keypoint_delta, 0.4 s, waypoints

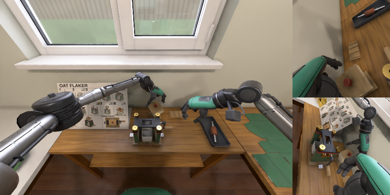R 204 366 274, 0 100 -1, -79 1 61, 27, tips 15 26 124, 24 68 125, 6 68 125, -10 40 66, -21 39 60. L 63 449 463, -10 99 7, -92 -7 -38, 96, tips 15 10 124, 24 -103 125, 7 -103 126, -10 -40 66, -21 -39 59. Head 0 38. Camera 585, 0 66 75, 100 0 0

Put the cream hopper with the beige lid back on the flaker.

R500500500499500500499500500t500500500i500500500m500500500r500500499l500500500 L500553501t500500500i500500500m500500500l500500499 E500500
